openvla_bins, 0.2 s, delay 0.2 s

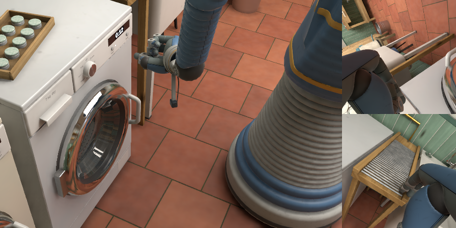R -7 -537 1537, -7 71 70, -91 -33 25, 154, tips 26 -17 196, 37 167 199, 7 168 200, -22 168 194. L -108 -201 1365, -85 -18 50, -53 32 -78, 0, tips 37 -70 129, 32 -77 198, 10 -70 120, -18 -65 107. Camera 1583, 7 -72 -70

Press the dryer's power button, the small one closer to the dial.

128 128 128 128 128 128 255 128 128 128 128 128 128 128 128 128 128 128 128 130 128 128 128 128 128 0 128 128 128 128 128 128 128 128 128 128 128 128
